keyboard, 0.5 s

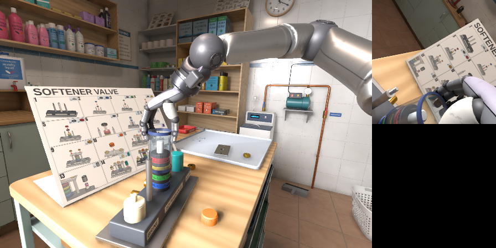R -56 108 393, 0 100 0, -95 0 31, 48, tips 13 8 105, 17 68 105, 3 68 105, -11 62 102. Base. Camera 271, 0 19 98, 100 -3 0

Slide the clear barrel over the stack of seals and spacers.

> f35 x15 thumb -1 -7 0 index 1 5 1 middle 0 3 1
